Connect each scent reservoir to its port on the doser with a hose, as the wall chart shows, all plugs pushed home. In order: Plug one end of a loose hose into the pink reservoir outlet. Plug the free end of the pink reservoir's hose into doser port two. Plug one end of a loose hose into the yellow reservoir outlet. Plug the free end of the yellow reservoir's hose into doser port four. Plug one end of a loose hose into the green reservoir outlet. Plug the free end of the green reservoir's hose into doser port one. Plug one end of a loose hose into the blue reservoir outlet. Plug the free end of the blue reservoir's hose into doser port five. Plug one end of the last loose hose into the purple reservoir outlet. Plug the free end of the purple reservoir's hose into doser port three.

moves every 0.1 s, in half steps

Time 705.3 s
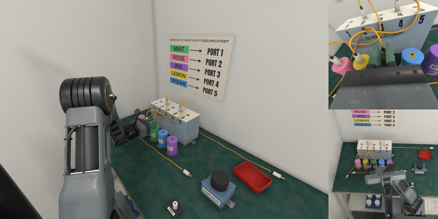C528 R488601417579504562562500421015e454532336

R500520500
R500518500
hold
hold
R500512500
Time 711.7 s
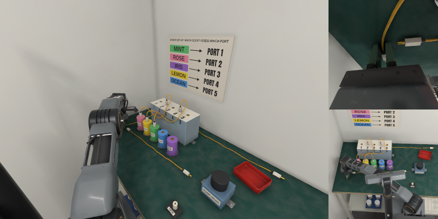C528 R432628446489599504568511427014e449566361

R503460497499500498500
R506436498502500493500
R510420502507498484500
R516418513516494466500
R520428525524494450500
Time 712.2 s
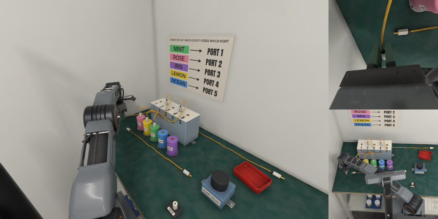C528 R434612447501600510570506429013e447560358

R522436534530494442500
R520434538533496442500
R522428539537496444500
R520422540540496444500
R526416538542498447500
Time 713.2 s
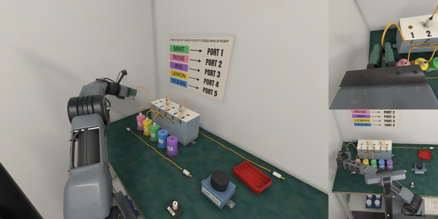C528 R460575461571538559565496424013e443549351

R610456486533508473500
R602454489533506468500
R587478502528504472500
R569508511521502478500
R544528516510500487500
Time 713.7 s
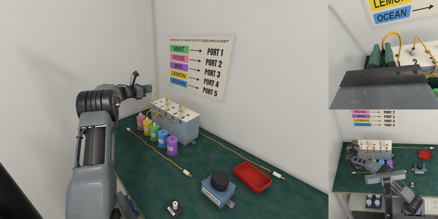C528 R483570461579506561561500421013e452544349

R524526511
R509514505
R504506502
hold
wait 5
R515502496
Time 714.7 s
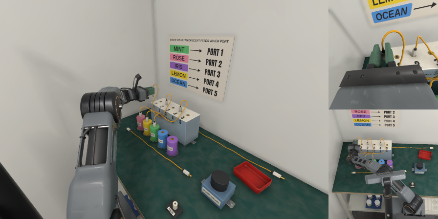C528 R485573462579505562562500421013e453546351

R531506493
R544510490
R545514489
R539518491
R528520493
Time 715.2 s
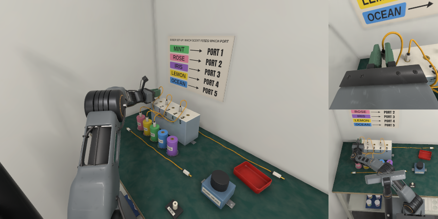C528 R494576460579505562562500421013e458545350

R515520496
R506516498
hold
hold
R499500498
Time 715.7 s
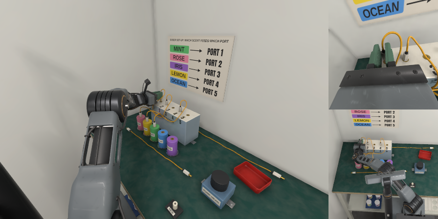C528 R497579459579505562562500421013e458545350

hold
hold
R498502501
R500506503
R501510502
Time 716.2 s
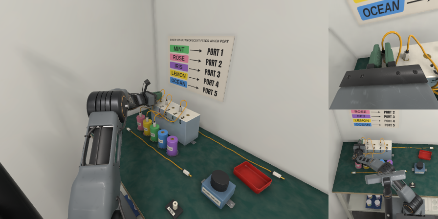C528 R496580459579505562562500421013e458546350

R500510500
R500512500
R500512500
R500510500
hold
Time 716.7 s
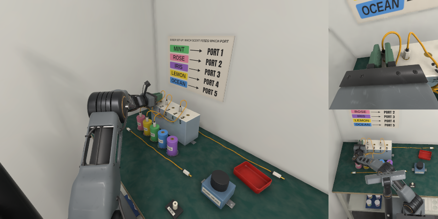C528 R496582459579504562562500421013e458546351

hold
R500512500
R500520500
R500524500
R500526500
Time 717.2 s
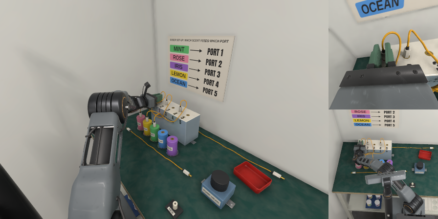C528 R496583459579503562562500421013e458547352

R500524500
R500524500
hold
hold
R501516502
R501506502
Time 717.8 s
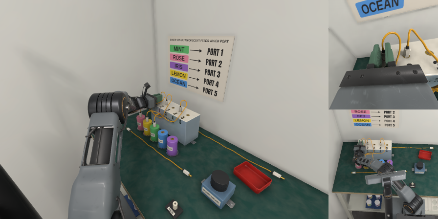C528 R496583459579503562562500421013e458547352

R500500500
R500496500
hold
hold
R500496500500500500515
hold
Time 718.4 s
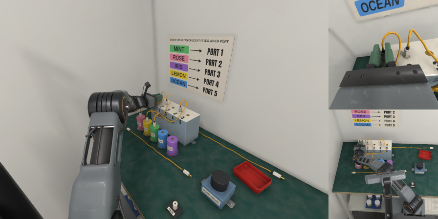C528 R496583459579505562562500421013e458547351

hold
hold
hold
R500502500
hold
hold
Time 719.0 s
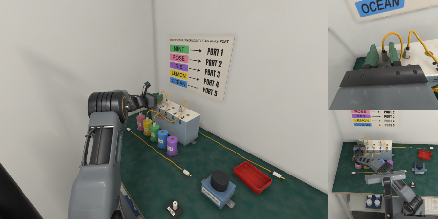C528 R496583459579505562562500421028e458546351

R486498489500500500504
R468494477
R451482462
R443466456
R443432456501502502500
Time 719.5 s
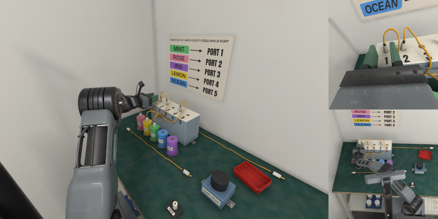C528 R487579453578505562562500421032e455540346

R449412459503506507500
R453440461509516534500
R451490462515528560500
R441540463519540574500
R430568462518548579500
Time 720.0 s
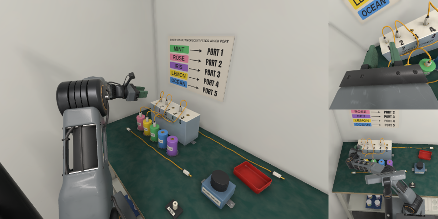C528 R474571442582529549542528413032e449534338

R424574461515552578500
R423568462512552578500
R432572470510552579500
R444580481509552581500
R453584489509552581500
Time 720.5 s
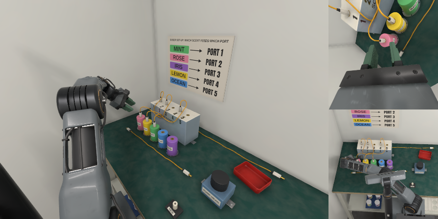C528 R457588434565573523481545413032e446539343

R455582495509552578500
R457574501506548567500
R464566506504542556500
R477554506503532539500
R487540503503520523500
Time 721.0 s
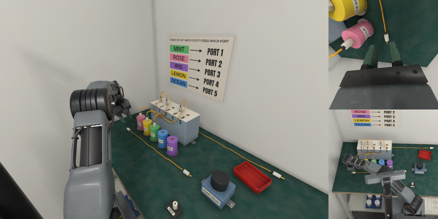C528 R445608434518598511426521436032e450543347

R496526501502508512500
hold
hold
hold
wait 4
R501510502500498500500
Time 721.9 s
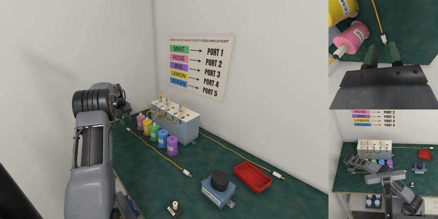C528 R445611435514598511423518439032e450543348

R504522502500494500500
R508534504500490500500
R508540504500490500500
R507544505500492500500
R507546505
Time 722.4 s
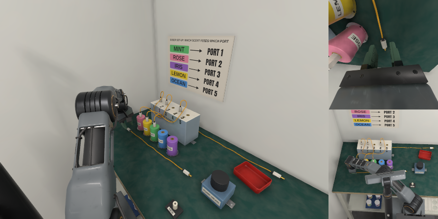C528 R446618435513598512427517434032e451545350

R507542502500498500500
R507538502
R504526502
R503518503
R501510502
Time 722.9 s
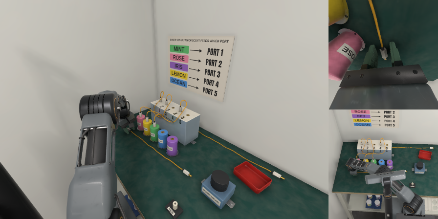C528 R447628436513598512428517433032e451549352

hold
hold
R500502500500500500468
R500500500
hold
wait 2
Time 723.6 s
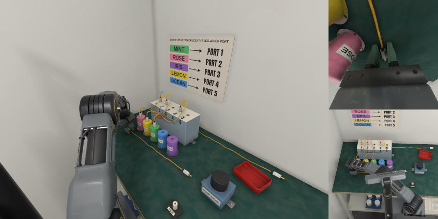C528 R447628436513598512428517433016e451549352

hold
hold
hold
R499480498
R496458495500498500500
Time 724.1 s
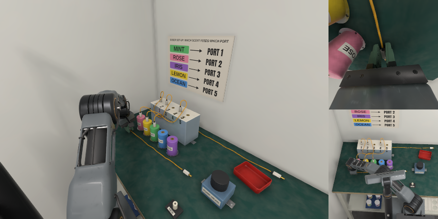C528 R447626436513598512428517433014e451548352

R491432492502494496500
R488416489504486492500
R485398484509472482500
R485390479514458476500
R483390475516450469500
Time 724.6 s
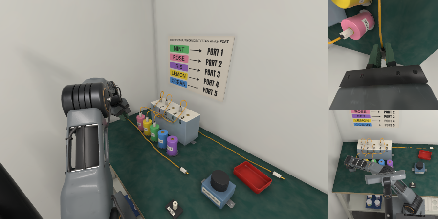C528 R444601432522595524449532420014e449537341

R483396475516446466500
R483400475517444463500
R481404474518446462500
R478406476521446462500
R474404477521446462500
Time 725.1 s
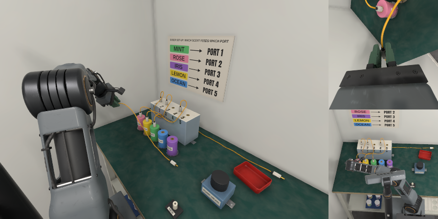C528 R439576426533579553506554416014e449524322

R470402478522448461500
R465400479524450463500
R459394484528450464500
R456390487531452465500
R454390491534458462500
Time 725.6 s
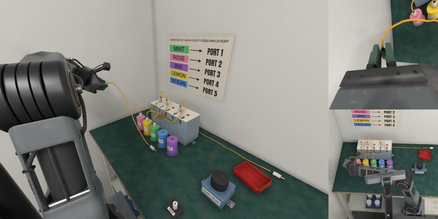C528 R428548421525552582558560445014e452517306

R464402493534466459500
R505456503525486454500
R550518508513506453500
R579564508503522459500
R590580499498528468500
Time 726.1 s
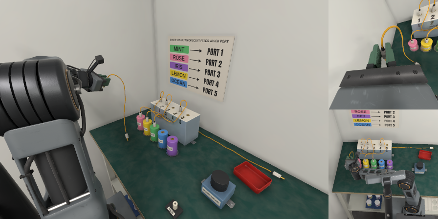C528 R434545422536529589579541454014e453517303

R592582490496530473500
R593582481496530473500
R591580475496528473500
R591578470496526473500
R593574465497526474500
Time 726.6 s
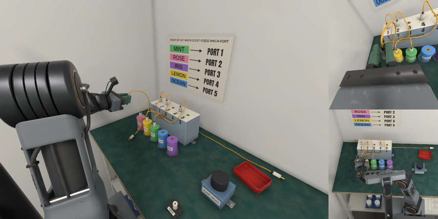C528 R460568416564519574572518433014e453518308

R591572462499524473500
R587572458499522473500
R584570457499518473500
R575564462499512477500
R563554472502508483500
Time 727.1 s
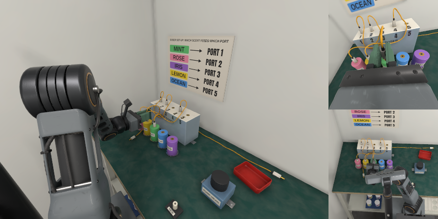C528 R481585406577503563563502423014e453521318

R545542486501506489500
R529532497
R514518501
hold
hold
hold
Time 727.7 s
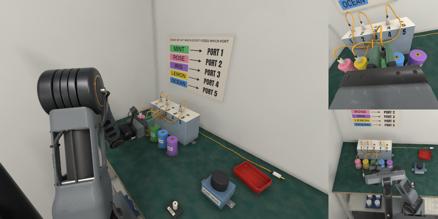C528 R487591405579500562562500421014e455524324

hold
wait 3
R514502499
R530506496
R545512492
R548516489
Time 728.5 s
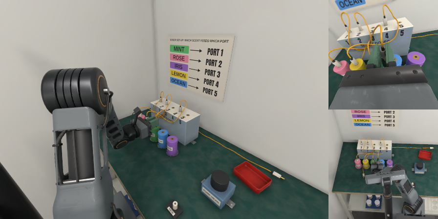C528 R492592404579500562562500421014e457524324

R539522491
R528524493
R515520496
R506516498
hold
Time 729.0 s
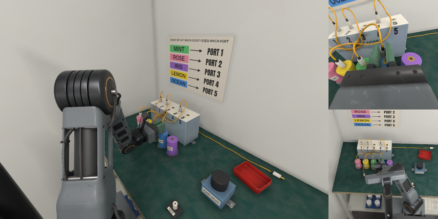C528 R498597403579500562562500421014e459526328

hold
hold
R499504498
R499508498
R500510500
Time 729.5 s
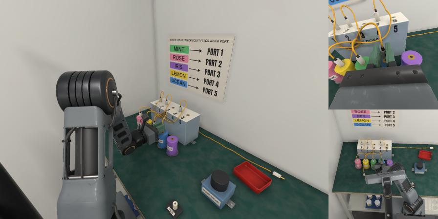C528 R498599403579500562562500421014e459526328

R500510500
R500510500
R499510498
R499508498
hold
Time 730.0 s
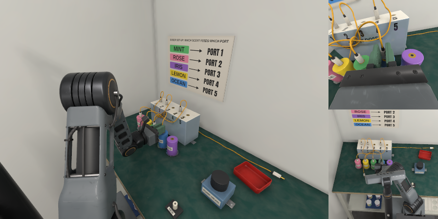C528 R498600403579499562562500421014e459527330

hold
hold
R499508498
R500516497
R499520498
R500522500
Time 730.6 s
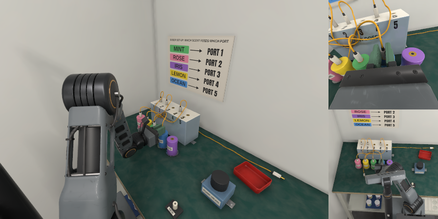C528 R498602403579498562562501421014e459528332

R500518500
R502518499
R502520499
hold
hold
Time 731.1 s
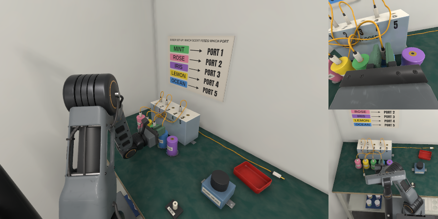C528 R498602403578497562562501422014e459529333

R500512500
R500506500
R500502500
R499498498
hold
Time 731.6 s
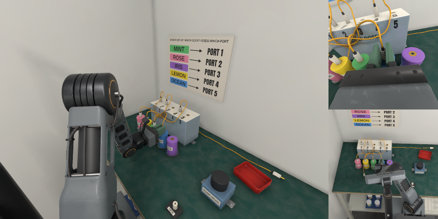C528 R498602403579500562562500421014e459528332

hold
R499500498
hold
hold
hold
R500500500
hold
hold
hold
R500500500500500500514
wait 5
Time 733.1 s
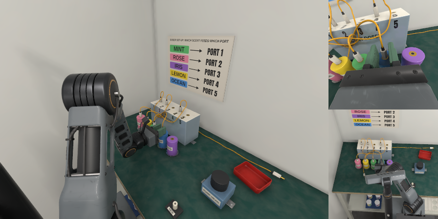C528 R498602403579500562562500421026e459528332

hold
hold
R486498489500500500504
R470494476501502502500
R453484461505506506500
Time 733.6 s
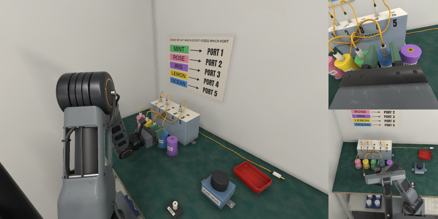C528 R494601400579500561561501421032e458527330

R449476459513516513500
R462476469527532527500
R481484487541548541500
R492498499548556549500
R488510504549558551500
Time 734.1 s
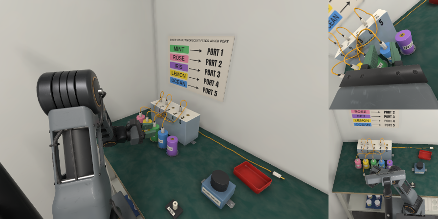C528 R487598395594513531523542412032e452525326

R479520509549556551500
R473524514549556551500
R463528517547558552500
R455530521546558550500
R448528524543560550500
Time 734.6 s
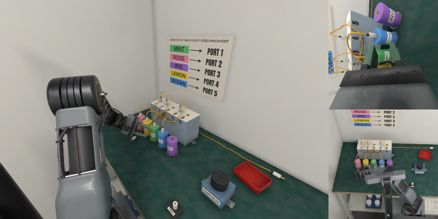C528 R477604399587550497457571444032e449530333

R445524527543562550500
R454518522540562550500
R466514515539562551500
R467510514540562552500
R463508517542562551500
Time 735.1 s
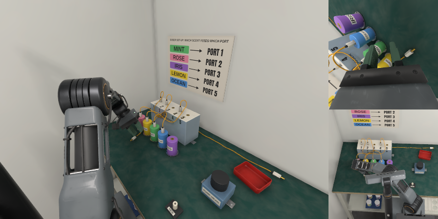C528 R466609404548586483413549506032e452532337

R455506524539562551500
R453504531536562551500
R455502537532558546500
R462502533526550538500
R473510524517534527500
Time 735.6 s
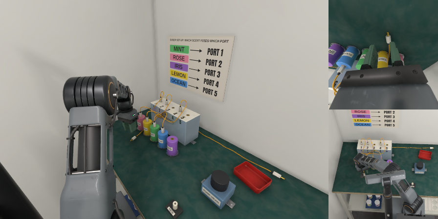C528 R455609413505600497419506558032e457531335

R487516516511522517500
R495514507
R498506501
R499500498500500500500
hold
R500500500
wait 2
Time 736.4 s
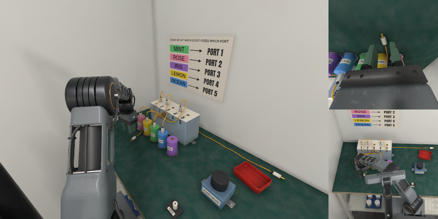C528 R453612414500600500423500563032e457531336

R502512499500494500500
R503528497500490500500
R502544496500488500500
R502550496500488500500
R502550496
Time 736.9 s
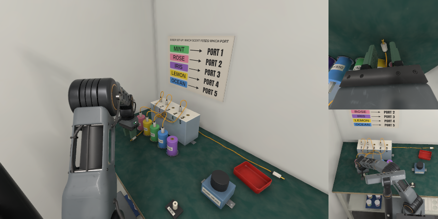C528 R454621414500600500417500556032e457533338

R502544499501496502500
R502536499
R500528500
R500520500
R500514500
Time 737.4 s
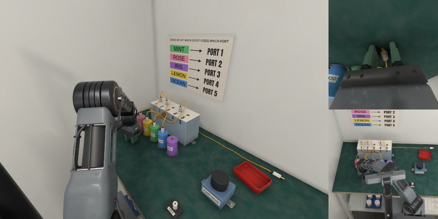C528 R454629413500600500417500556032e457535341

hold
hold
hold
R500500500500500500468
hold
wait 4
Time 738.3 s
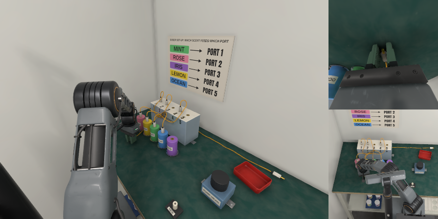C528 R454629414500600500417500556016e457536341

hold
hold
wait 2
R497496503500506500500
R492494506500514500500
R486494511500524500500
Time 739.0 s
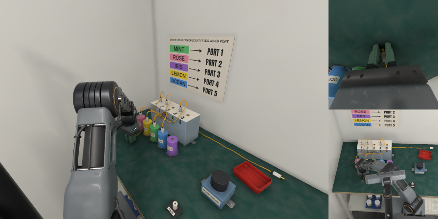C528 R453629414500600500421500561015e457536341

R484496515500532500500
R481498518500536500500
R480500519500536500500
R478500518500538500500
R478500518500538500500
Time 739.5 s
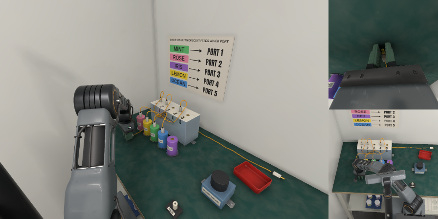C528 R448628419500600500445500584015e455539344

R480500519500538500500
R480500519500538500500
R481500518500538500500
R481500518502538499500
R481500518502538499500
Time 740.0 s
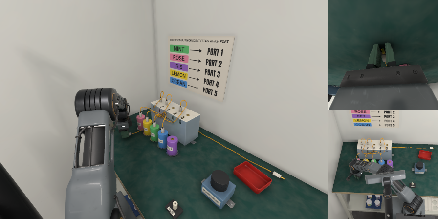C528 R443628424500600500477500597015e452543348

R481500518500538500500
R482500520500538500500
R482502520500538500500
R482500520500538500500
R481500518501536502500
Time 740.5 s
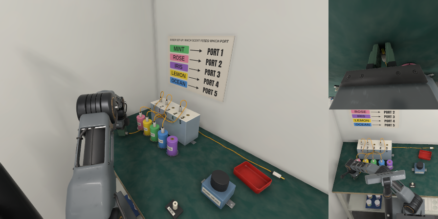C528 R438628429500600500508500600015e450547351

R483502517501532502500
R487504513500528500500
R492504509500520500500
R494504505500514500500
hold
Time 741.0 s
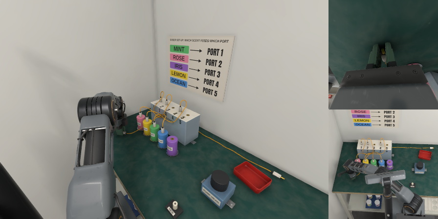C528 R435629432500600500531500595015e448551353

R498502501
hold
hold
R498500501500500500500
hold
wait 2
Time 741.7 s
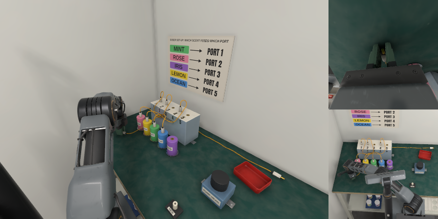C528 R435629432500600500531500595015e448551353

hold
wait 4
R502502499500500500515
R502502499500500500514
hold
hold
